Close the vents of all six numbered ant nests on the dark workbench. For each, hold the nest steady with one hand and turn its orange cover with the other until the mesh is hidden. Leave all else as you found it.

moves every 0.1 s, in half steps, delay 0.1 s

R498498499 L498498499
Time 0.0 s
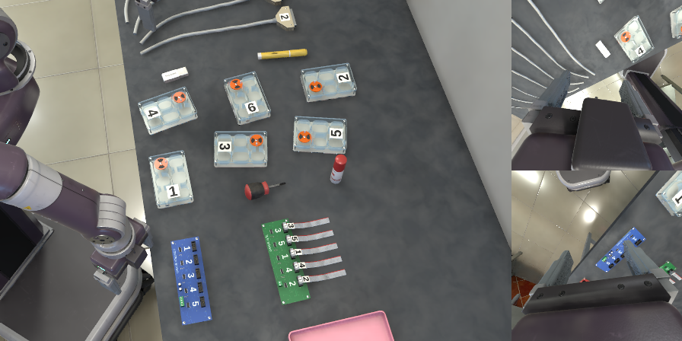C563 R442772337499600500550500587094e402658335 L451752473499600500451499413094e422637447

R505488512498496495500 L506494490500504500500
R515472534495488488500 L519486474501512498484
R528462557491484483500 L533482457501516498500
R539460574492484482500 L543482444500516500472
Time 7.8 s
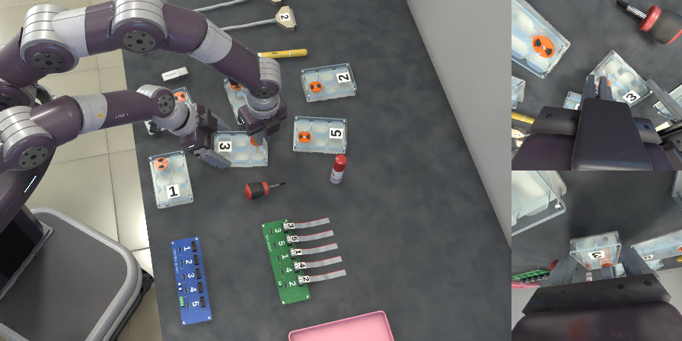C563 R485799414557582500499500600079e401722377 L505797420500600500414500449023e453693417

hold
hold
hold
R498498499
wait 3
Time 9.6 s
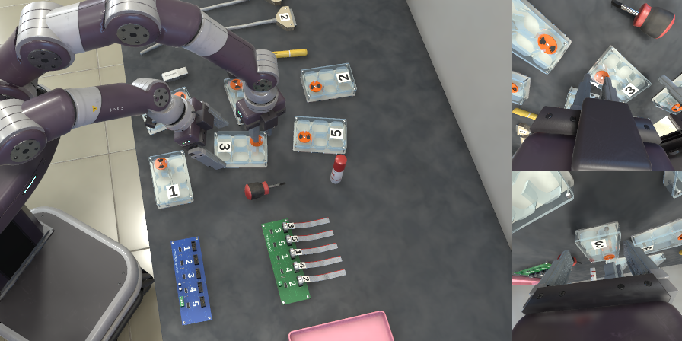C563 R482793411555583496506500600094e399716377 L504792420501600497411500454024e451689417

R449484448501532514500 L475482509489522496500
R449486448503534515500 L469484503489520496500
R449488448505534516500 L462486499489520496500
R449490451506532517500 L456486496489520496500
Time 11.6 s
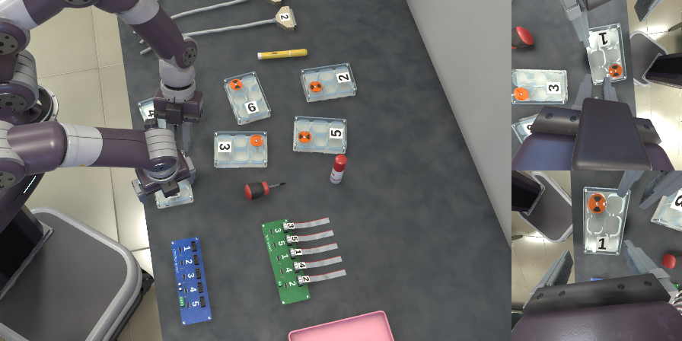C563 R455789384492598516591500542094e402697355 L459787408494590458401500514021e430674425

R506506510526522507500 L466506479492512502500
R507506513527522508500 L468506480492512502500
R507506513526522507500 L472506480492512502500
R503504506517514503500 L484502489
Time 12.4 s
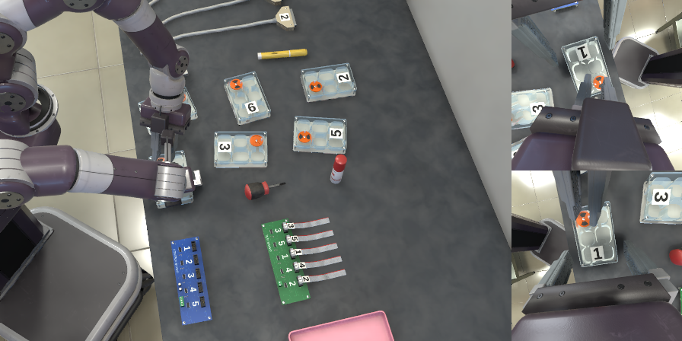C563 R457791388491591541598500522094e406700349 L451789403487586451403500525021e430676424

R497544498502500501500 L491530491499500502500
R498540499 L492526493
R497524501 L497514498
R496508500 L496506500
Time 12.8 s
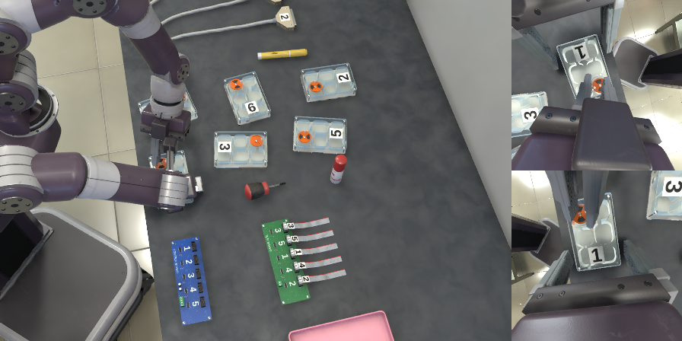C563 R457799388490590541598501522094e408705350 L451794401486586451403499526021e433679424

hold
R498498499
R498498499500500500478 L498498499500500500486
R498498499
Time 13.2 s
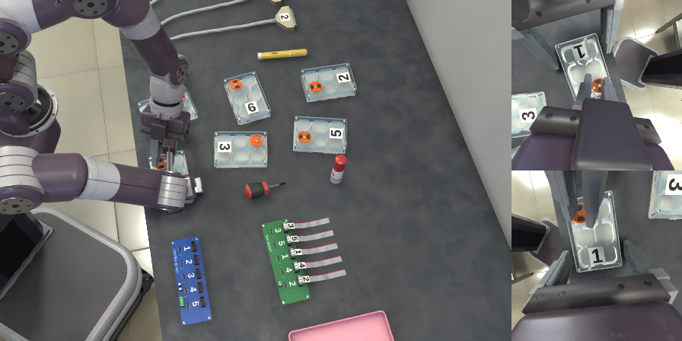C563 R456800388490591541598500522093e408706350 L450795401487586451403499525020e433680424

hold
hold
hold
L495498504
L491498509
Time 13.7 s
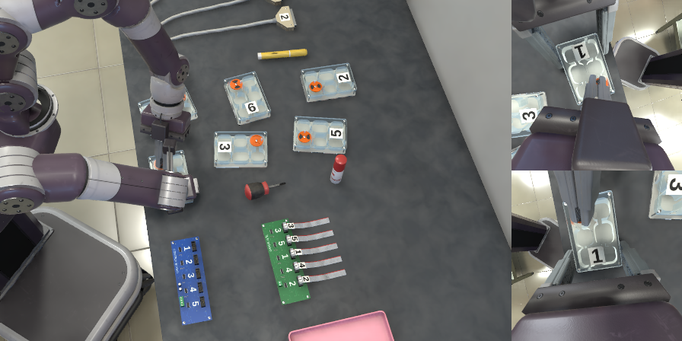C563 R456800388490590541597501522080e408706350 L450795402487586451403499525005e433680424

L487498511
L482498508
L480498503
L482498499
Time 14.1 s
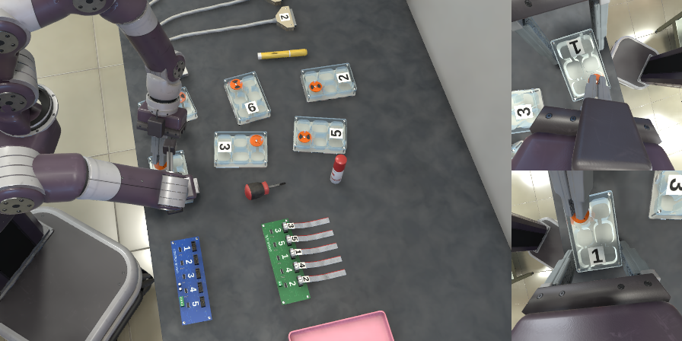C563 R456800388490591541597501522080e408706350 L448795404487586451403499525005e432680426

L488498498
L492498498500500500519
L496498500
R498498499500502500515
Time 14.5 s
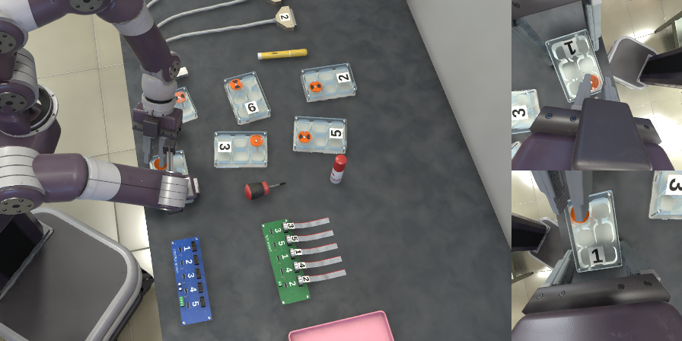C563 R456800388490591541598500522080e408706350 L446795403487586451403500525024e431679426

hold
hold
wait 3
R497476501 L498484499
R499458502503502499500 L501470503
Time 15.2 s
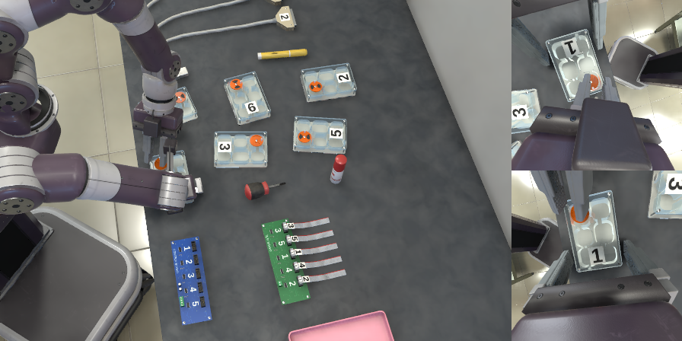C563 R456800388490591541598500522094e408706350 L446795404487586451403500525024e431679426

R507458513509512500500 L508470514508496498500
R517468528515524502489 L519476527515494497500
R526476540517528503500 L533482539521492496500
R534480546518528501481 L542486548521492496500
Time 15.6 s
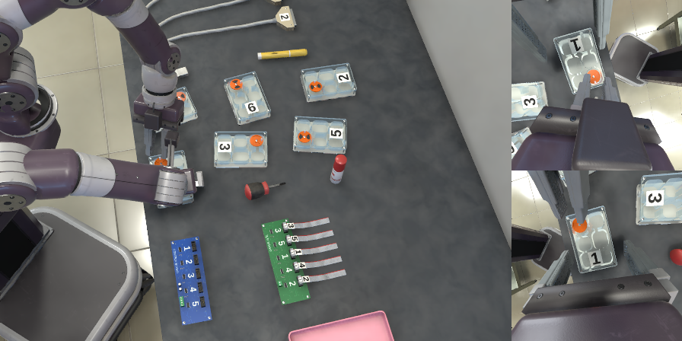C563 R458792391494588547599500512092e407702349 L449789407489589455403499523024e428674425

R537482553519530499500 L545488555521492496500
R539484561520530497490 L551488561521494496497
R544486566520530497500 L555490565521494496500
R548488570518530496490 L557494571523492497500
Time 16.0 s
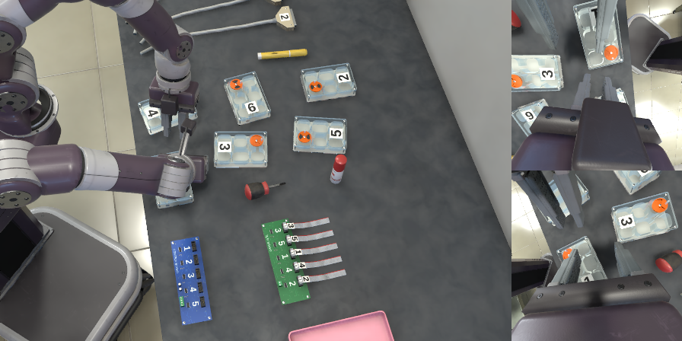C563 R467788403505581558600500491063e407704352 L459787419494595469401499517021e428672426

R550490571519530495500 L560498573523492497500
R550492571520530493490 L560498573523492497500
R550494571518530492500 L560500573523492497500
R548496570518530492491 L558504572523492497500
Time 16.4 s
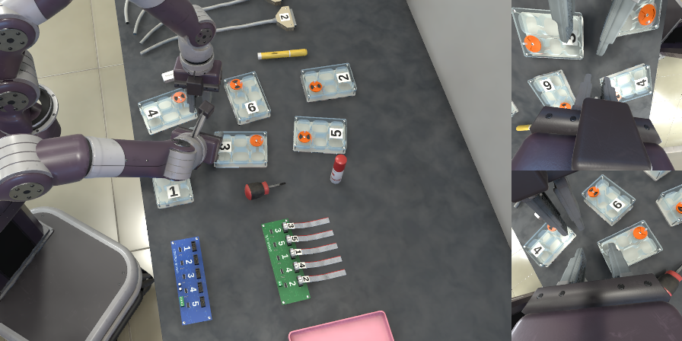C563 R477787418521572566595501469043e408711358 L472786434497599484401499511021e432674430

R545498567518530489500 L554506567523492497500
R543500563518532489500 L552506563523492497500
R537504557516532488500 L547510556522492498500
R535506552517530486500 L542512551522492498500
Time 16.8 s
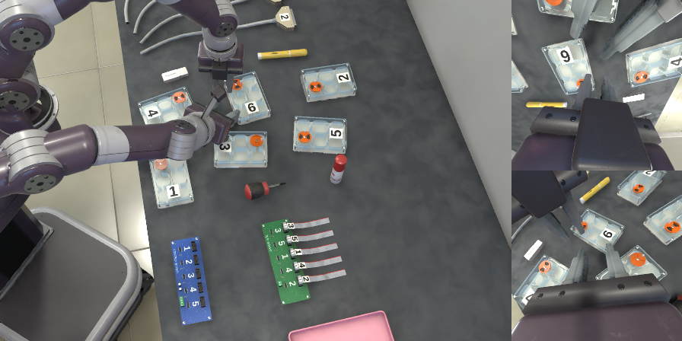C563 R488787433539563567586501449034e408721365 L484787449499600499400499505021e438680433

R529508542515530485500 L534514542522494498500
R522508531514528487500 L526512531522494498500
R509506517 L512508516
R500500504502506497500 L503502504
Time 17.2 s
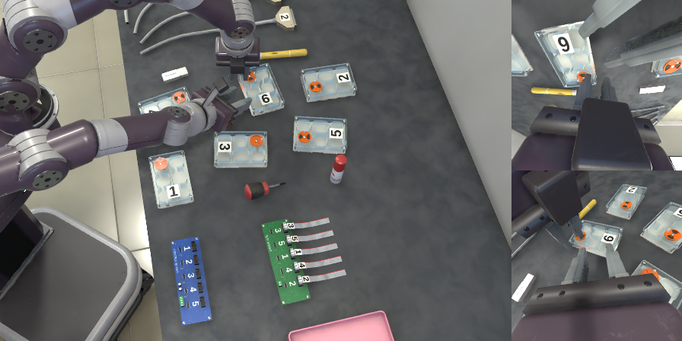C563 R494789442558552563573501432034e405733372 L492790459499599514400499500021e444686434

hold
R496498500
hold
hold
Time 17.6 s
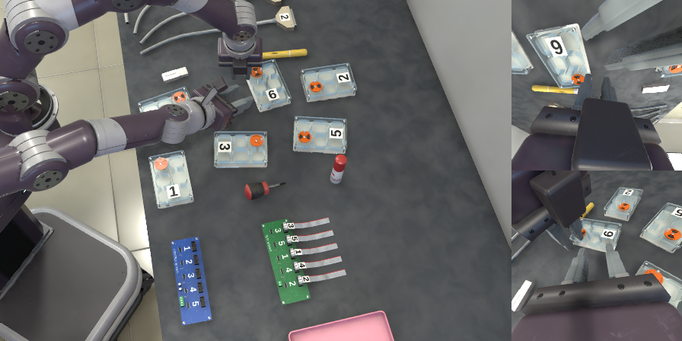C563 R495789443560550562572500430034e405734373 L493791460499599516400499499021e444687433

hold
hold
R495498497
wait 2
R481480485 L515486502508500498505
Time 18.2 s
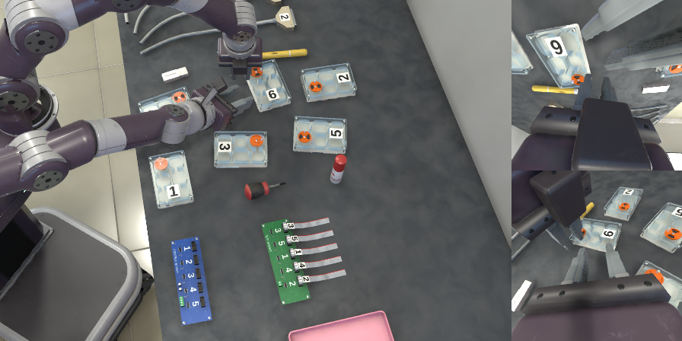C563 R495789443560550562572500430034e405734373 L493791460499599516400499500021e444687433

R464466471501502498500 L535476503515500497512
R450468458 L551482503519500499500
R444484453 L559496505519500499500
R453498460 L552508506517500498500
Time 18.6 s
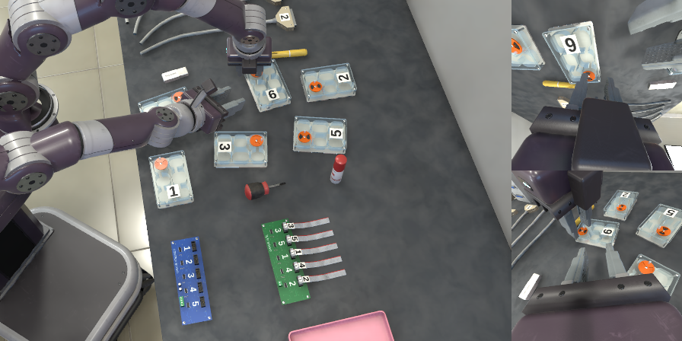C563 R489784437562549562571500429034e398729368 L499788461499597525400499499033e447689431

R466508474 L537514504515500497500
R479508488 L518512501510500499500
Re502490501 Le506514497
hold
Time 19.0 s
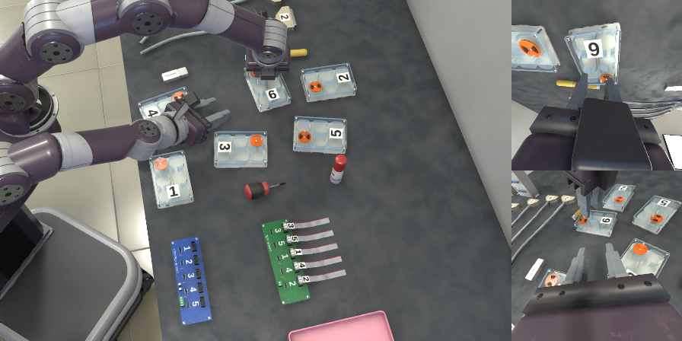C563 R482785431561549562571500429034e391728363 L508791462499594534400499499033e453696429

R497498498
hold
hold
hold
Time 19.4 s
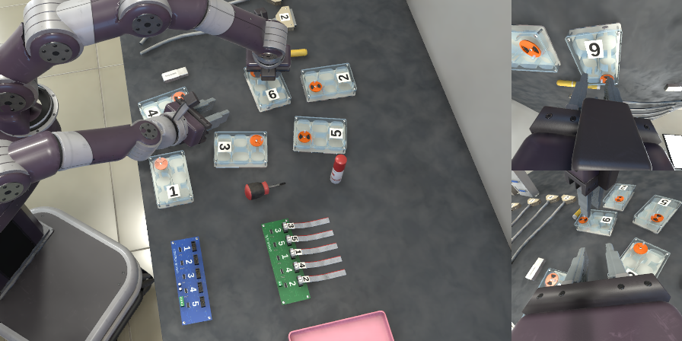C563 R482785431561550562571500430034e392727363 L508791462500594535400500499033e453697428

R497498501
R499498502
hold
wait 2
L499514502
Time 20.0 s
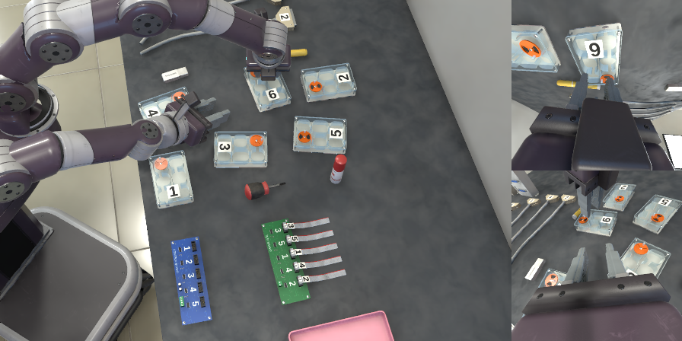C563 R482785432561550562571500430034e392727364 L508791462500594535400500499033e453697428

L499530502
L500532500
L495524497
L478512486
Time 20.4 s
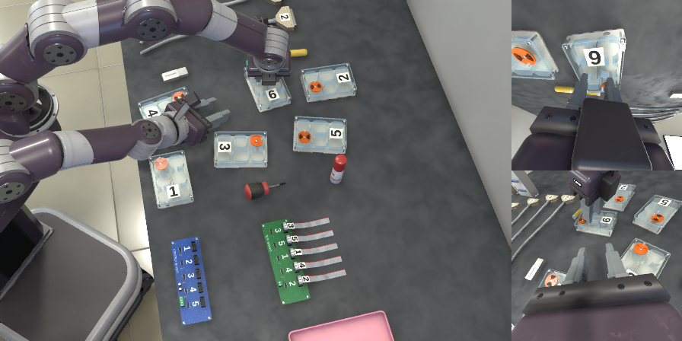C563 R482785432561550562571500430034e392727364 L509796462500594535400500499033e454700429

L460512473
L445512463
L440512460
L441512462
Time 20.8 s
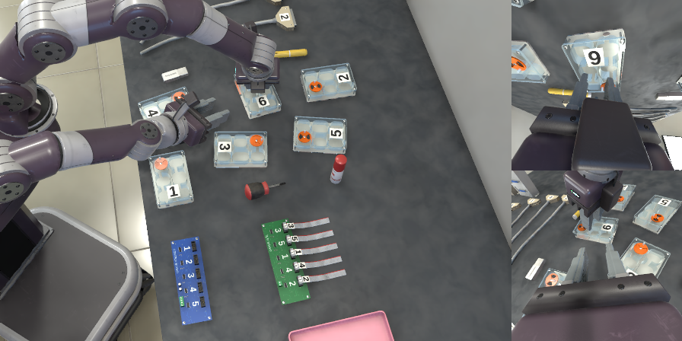C563 R482785431561550562571500430034e392727364 L501796456500594535400500499033e452696426

L450510470
L469490482
R502496501 L485470494497500501495
R515490511 L491460509491500500500
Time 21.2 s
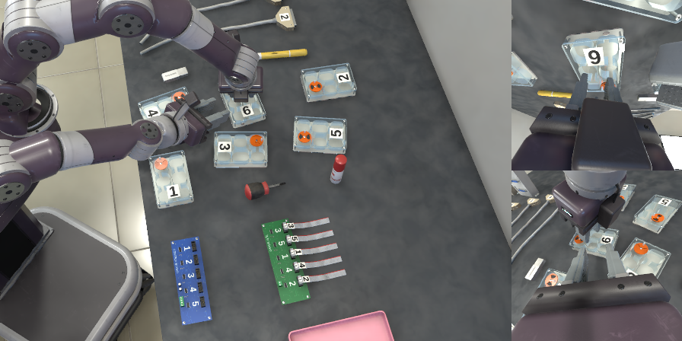C563 R482786432561550562571500430034e392727364 L493795451500594535400500499033e447690423

R531488522 L485468519485500498489
R542498531 L483482527482500499500
R546512533 L484492528483500502500
R535520524 L488498521486500501500
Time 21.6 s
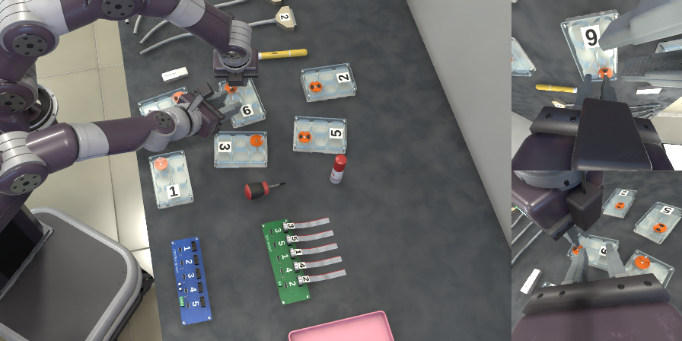C563 R490785437561550562571500430034e399727368 L491790455500597524400501500020e443684427

R520520513 L491502511488500500500
R507510504 L493500505
R500502500
hold
